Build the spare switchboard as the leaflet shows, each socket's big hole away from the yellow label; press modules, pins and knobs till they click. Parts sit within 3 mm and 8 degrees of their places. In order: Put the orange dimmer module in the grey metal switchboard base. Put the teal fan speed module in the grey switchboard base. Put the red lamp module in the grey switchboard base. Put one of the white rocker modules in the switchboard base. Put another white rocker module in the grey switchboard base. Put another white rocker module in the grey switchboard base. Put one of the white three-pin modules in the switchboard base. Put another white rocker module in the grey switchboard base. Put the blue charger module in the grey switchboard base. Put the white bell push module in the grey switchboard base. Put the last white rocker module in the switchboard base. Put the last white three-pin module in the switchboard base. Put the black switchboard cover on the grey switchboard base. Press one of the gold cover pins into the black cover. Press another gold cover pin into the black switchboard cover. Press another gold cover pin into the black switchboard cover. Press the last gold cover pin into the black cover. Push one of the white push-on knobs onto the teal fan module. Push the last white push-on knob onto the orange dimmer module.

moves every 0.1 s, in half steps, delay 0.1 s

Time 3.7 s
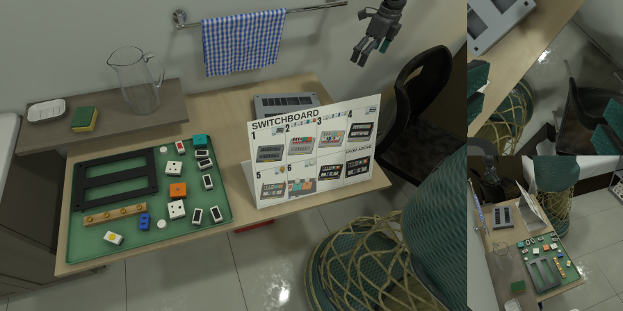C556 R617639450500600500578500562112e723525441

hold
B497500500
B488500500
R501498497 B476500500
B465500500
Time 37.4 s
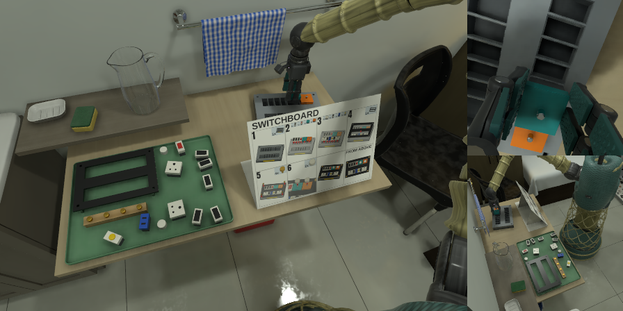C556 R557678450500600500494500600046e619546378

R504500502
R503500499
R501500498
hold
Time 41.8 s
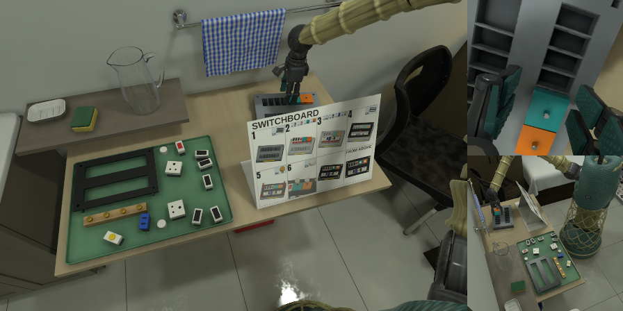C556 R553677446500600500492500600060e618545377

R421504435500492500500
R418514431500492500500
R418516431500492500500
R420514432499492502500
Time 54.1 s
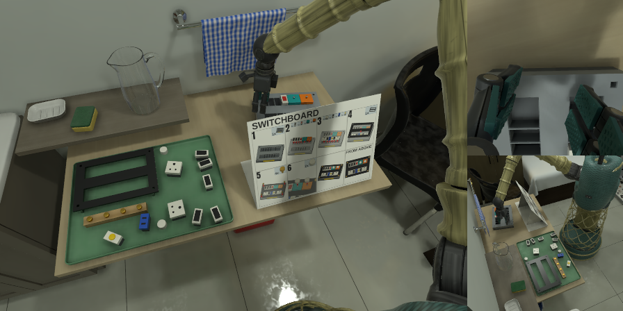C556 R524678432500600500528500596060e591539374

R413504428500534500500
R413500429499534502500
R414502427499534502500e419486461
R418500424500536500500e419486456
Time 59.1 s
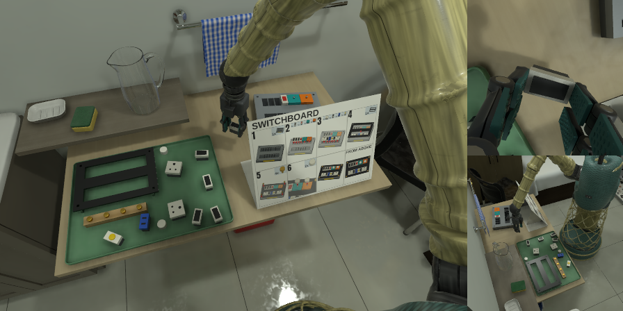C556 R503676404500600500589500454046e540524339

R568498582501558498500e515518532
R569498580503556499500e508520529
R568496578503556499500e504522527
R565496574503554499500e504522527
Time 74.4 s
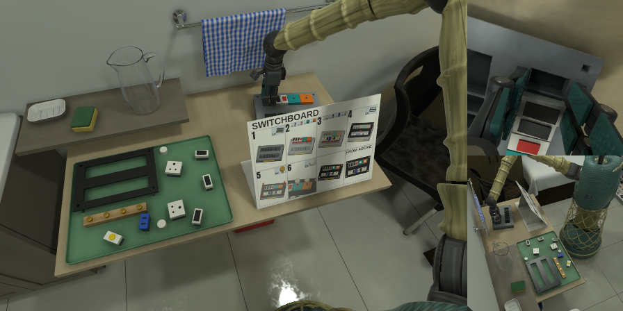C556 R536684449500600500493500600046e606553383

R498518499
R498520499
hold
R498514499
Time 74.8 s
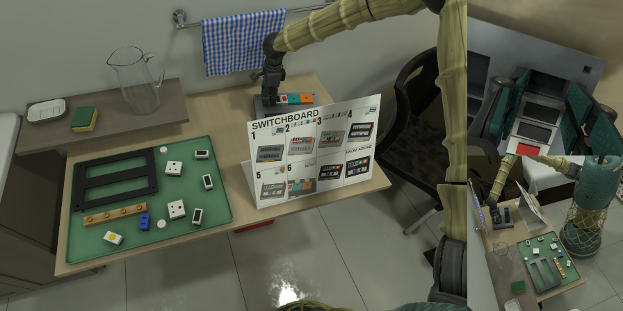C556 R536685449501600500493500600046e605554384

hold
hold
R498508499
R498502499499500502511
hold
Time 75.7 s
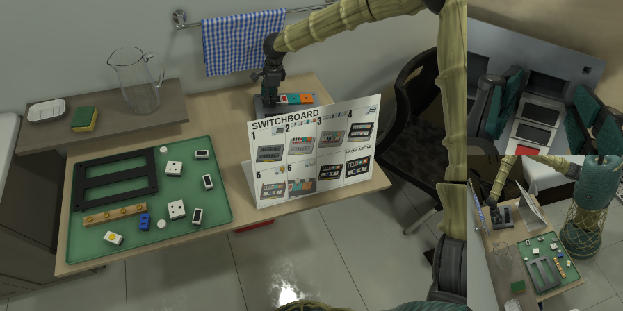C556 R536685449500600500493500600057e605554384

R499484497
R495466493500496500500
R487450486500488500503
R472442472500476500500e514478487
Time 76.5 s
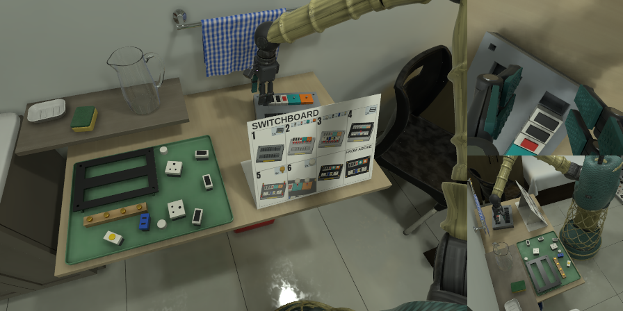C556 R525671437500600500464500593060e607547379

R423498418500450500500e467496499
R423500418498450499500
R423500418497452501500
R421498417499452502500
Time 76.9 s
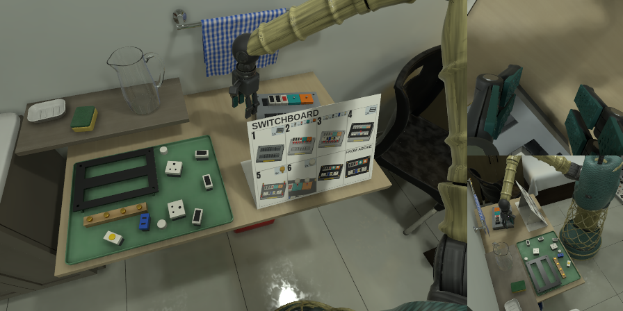C556 R508671419501600500432500574060e599544378

R423498418499450502500e454502497
R423498418499450502500e454504497
R422500420499452502500e448504496
R422500420499452502500e445504494
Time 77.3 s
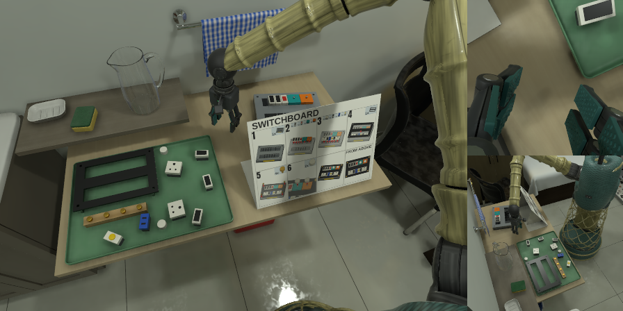C556 R491671401500600500410500544060e588544377

R425502419499452502500e443508493
R434512428499454502500e445514497
R442524441499458502500e446520499
R462536460499470502500e458524503
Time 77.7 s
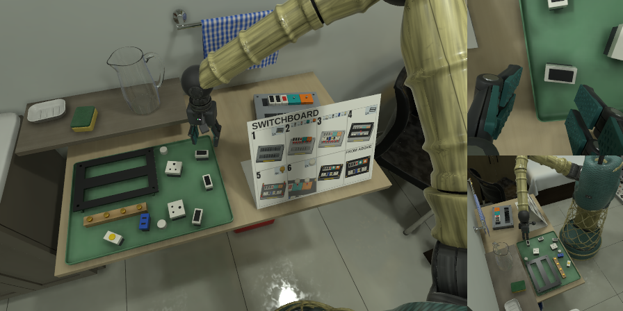C556 R475673385500600500400500509060e575545375

R476538477499480502500e470524505
R490528488499490502500e484518505
R497516496500496500500e491510504
R498508499
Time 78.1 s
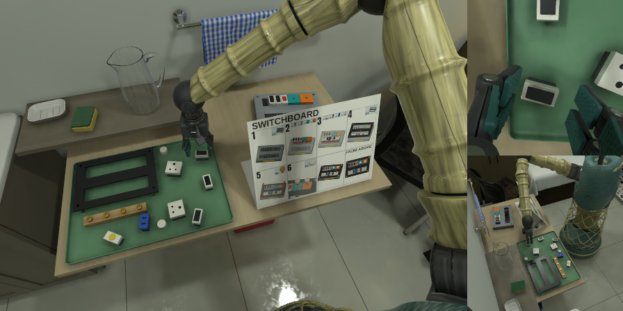C556 R471680380500600500400500496060e567550376

hold
R503500499
hold
hold
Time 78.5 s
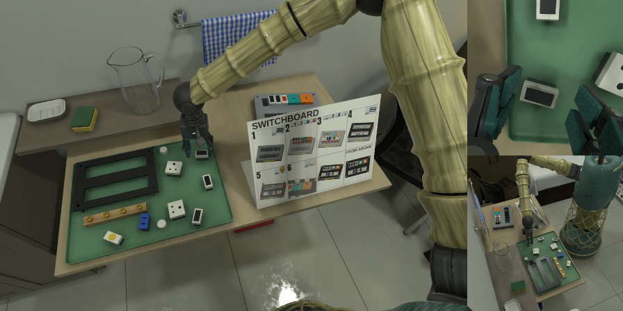C556 R471680380500600500400500495060e567550376

R500504500
R502510501
R504520500500498500500
R504530500
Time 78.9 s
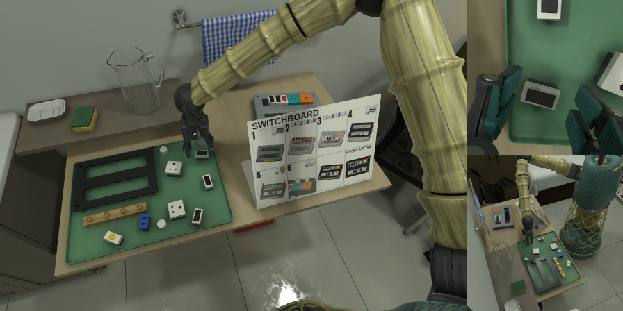C556 R471682380500600500400500495060e567550376

R503532499
R503528499
R501518498
R501508498
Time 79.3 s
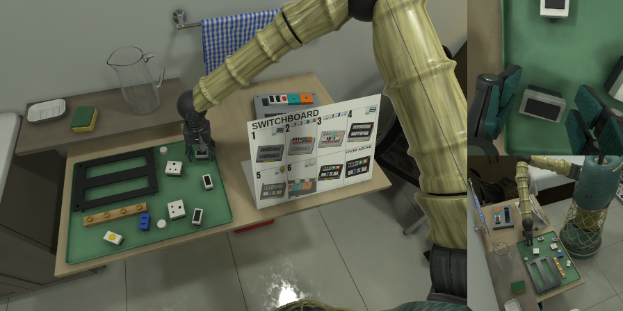C556 R472689380500600500400500495060e564553377

hold
R500500500500498500474
hold
hold
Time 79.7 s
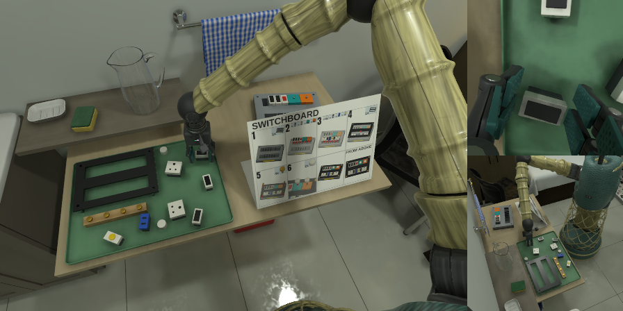C556 R472689381500600500400500494048e564554377

hold
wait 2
R499494497
R500486500
R508472506502504501500
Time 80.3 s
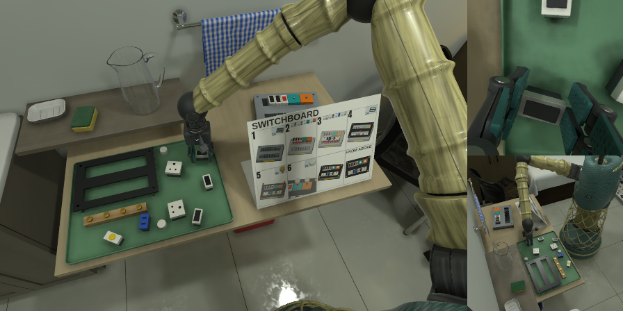C556 R472689380500600500400500494046e564554377

R517460515500510500500e536482500
R533460533500522500500e549484505
R548468551500536500500
R562484568500548500500
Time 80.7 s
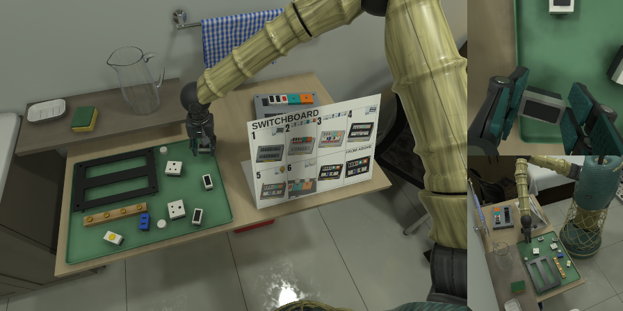C556 R476682384500600500400500503046e571550377

R566498577499554497500
R569500585501558498500e549500509
R570498587501560498500e550498508
R570494587501560498500e545496505
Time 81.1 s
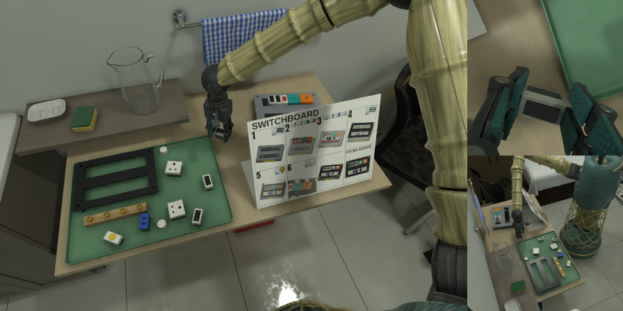C556 R490680401500600500409500541046e583548379

R567490588501560498500
R568488587501560498500
R570486587501560498500
R569482585501558498500
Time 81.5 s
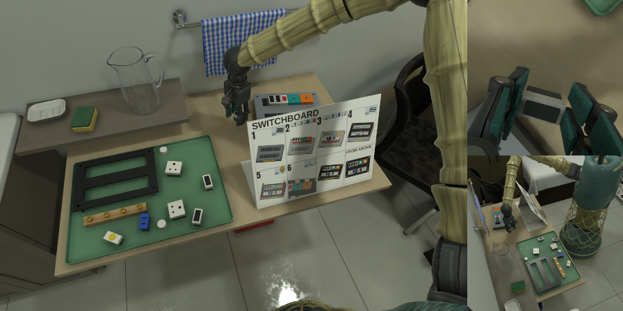C556 R505678420500600499437500577046e593548380

R568480582501558498500e534498499
R566484577503554499500e530502502
R563492570501546498500
R549504554501534498500
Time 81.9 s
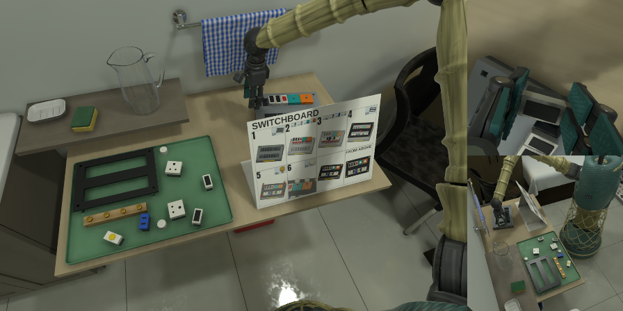C556 R520675439500600500475500597046e600548380

R535516538501522498500
R518518518503510499500
R506514505
R501508498500500500500
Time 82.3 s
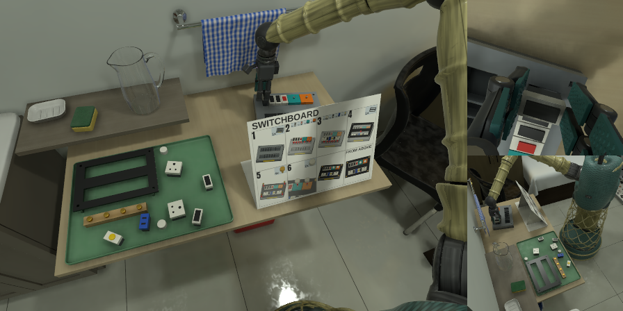C556 R528677448500600500494500600046e602550382

hold
hold
hold
hold
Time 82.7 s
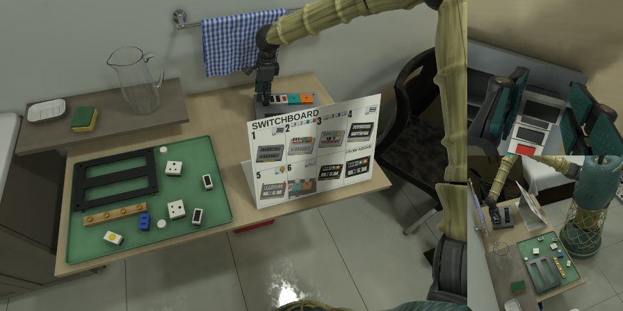C556 R529678448500600500494500600046e602551382

hold
R496498498
hold
R499498497
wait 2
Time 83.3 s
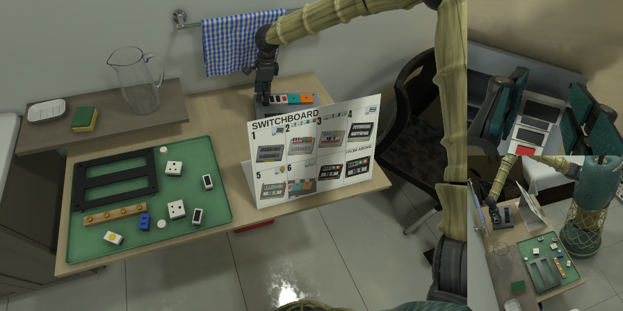C556 R528678448500600500494500600046e601551382

R503500499
R507502499
R507504499
R503506499
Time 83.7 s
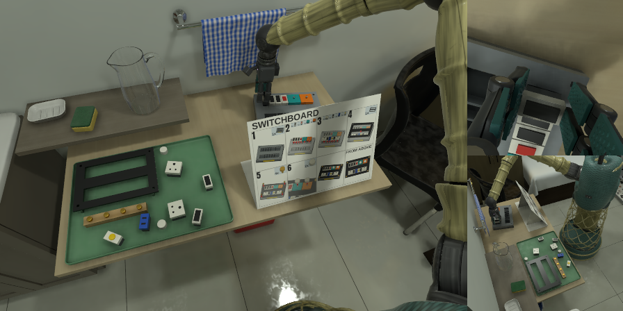C556 R529679448500600500494500600046e602551382

R501508498
R499508497
R499508497
R499512497
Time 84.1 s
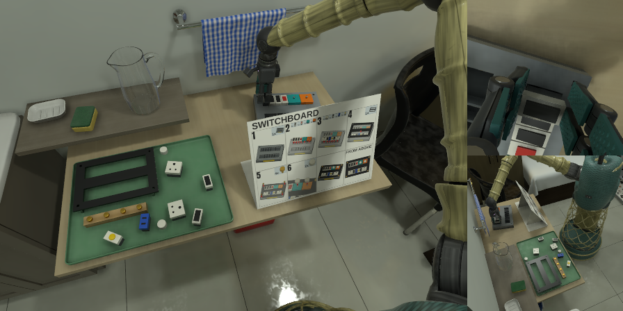C556 R530680448500600500494500600046e602552382

R499514497
R501510498
R501510498
R501512498
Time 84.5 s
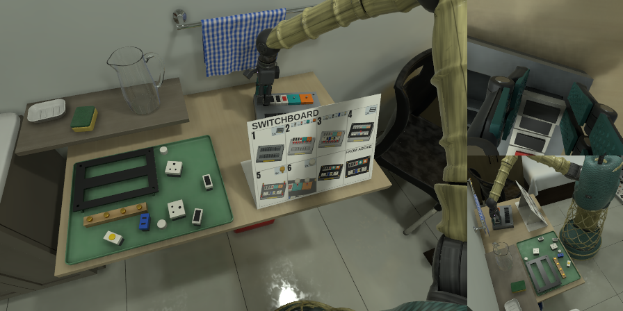C556 R529682448500600500493500600046e601553383

R501514498
R501514498
R501516498
R501518498
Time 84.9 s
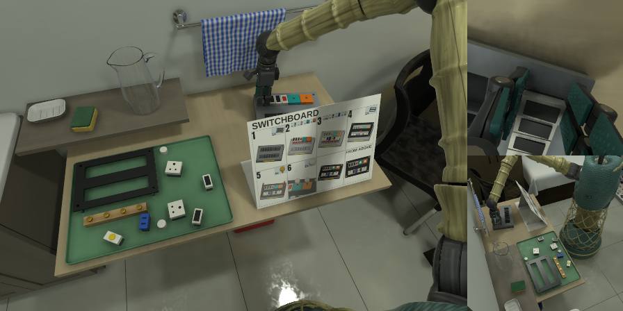C556 R529684448500600500494500600046e600553383

R501520498
hold
hold
R501506498
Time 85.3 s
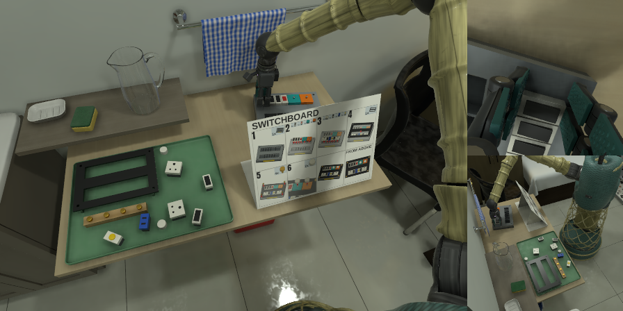C556 R529685448500600500493500600046e600554384

R501500498499500502511
hold
hold
R499498497
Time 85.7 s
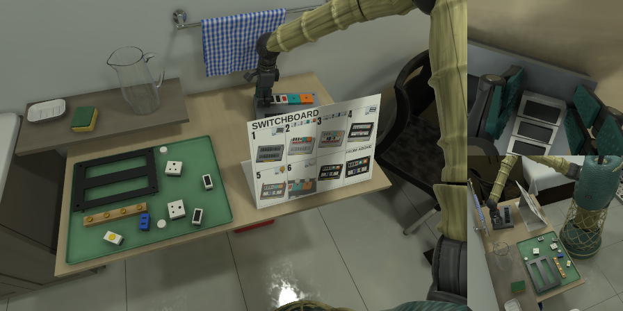C556 R530685448500600500493500600057e600554384

R499496497
R501492498
R499486497
R494468495e508488493
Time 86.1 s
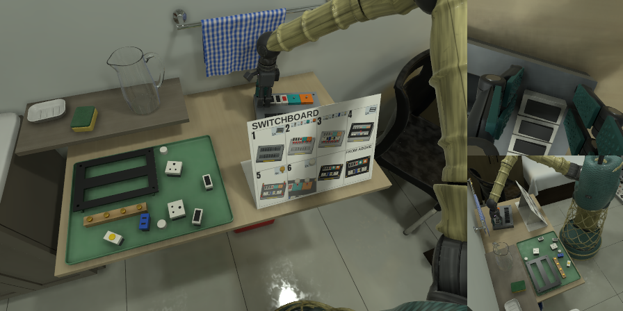C556 R530684448499600500494500600057e601554383

R488452489500500500503e506478488
R473442473500502500500e497466480
R456446455e481460477
R439464439501502498500e462464478
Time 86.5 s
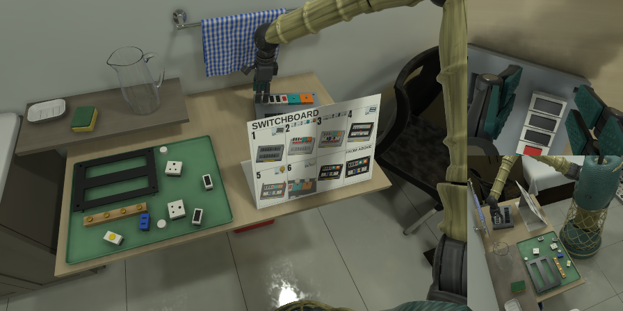C556 R525674444499600500494500600060e602549381

R427482431501504498500
R421494426
R420496423498504499500
R421498421
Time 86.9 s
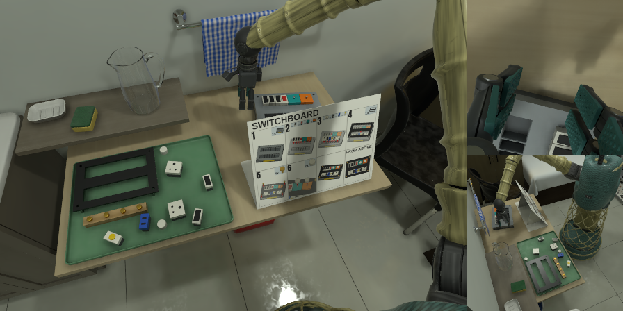C556 R509671429500600500497500600060e591541375

R418498422499502502500e439484478
R418498422499504502500e440486476
R420498423500504500500e437488474
R418498422
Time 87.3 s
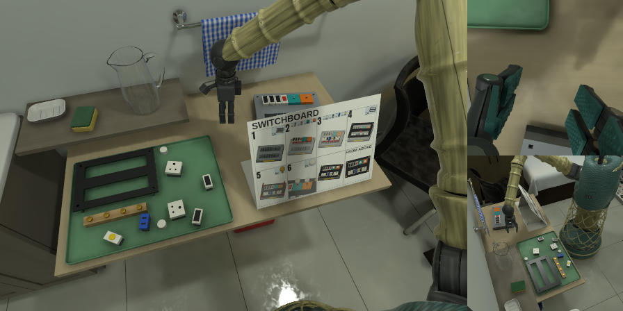C556 R492671412500600500500500600060e576537370

R420498423499504502500
R420500423499504502500
R422498424500504500500
R418498422
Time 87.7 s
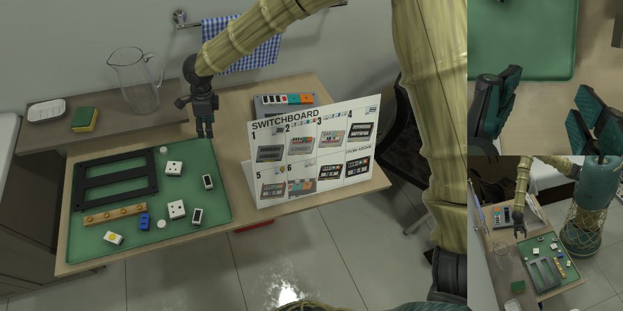C556 R474671395500600500502500600060e561534362

R420500423499502502500e437500465
R419502425499504502500e439504466
R425506428e437508465
R435520438500502500500e441514470
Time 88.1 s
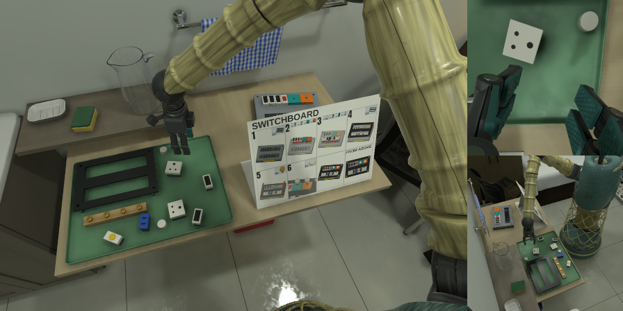C556 R457671378500600500505500600060e545534354

R449530451
R470536471499502502500
R485534486499502502500
R496524494
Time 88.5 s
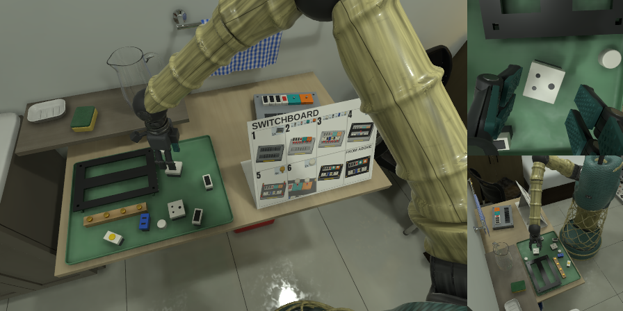C556 R447678369500600500506500600060e534538348

R497510496
hold
R502500501
hold
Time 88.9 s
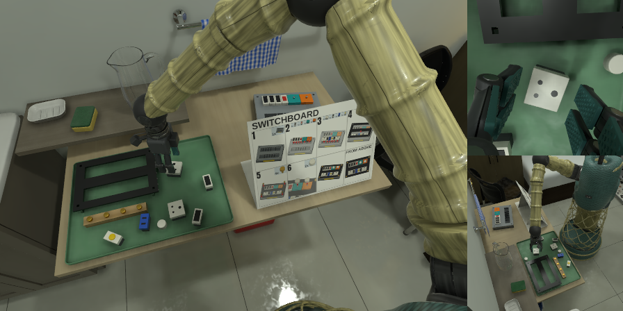C556 R447680368500600500506500600060e532539348

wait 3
R500500500
R502500501
hold
R500500500
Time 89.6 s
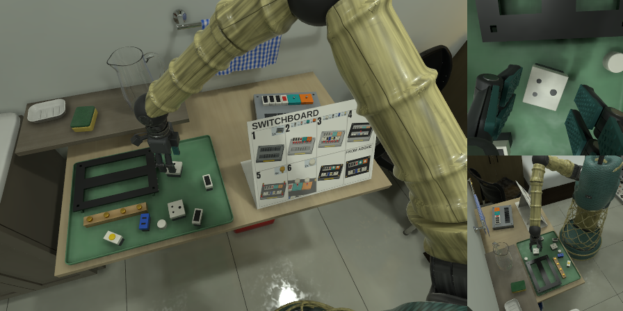C556 R447680369500600500506500600060e532539349

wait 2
R500504500
R500510500
R500522500
R500530500
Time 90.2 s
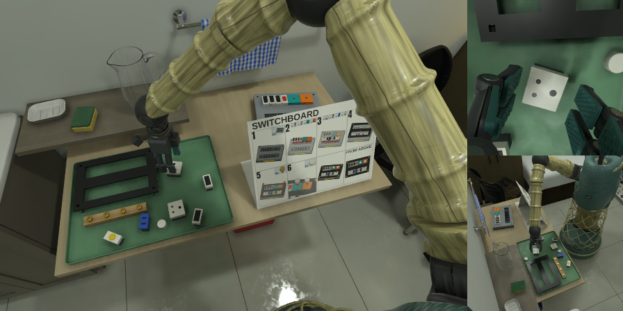C556 R447681369500600500506500600060e532540349

R500532500
R500528500
R501518498
R500510500
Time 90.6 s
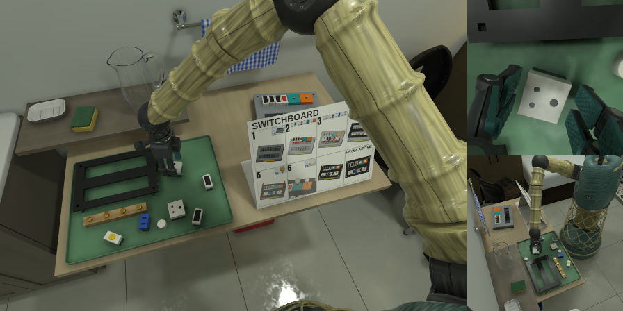C556 R447688369500600500506500600060e529544350

R500502500
hold
R500498500500500500474
hold
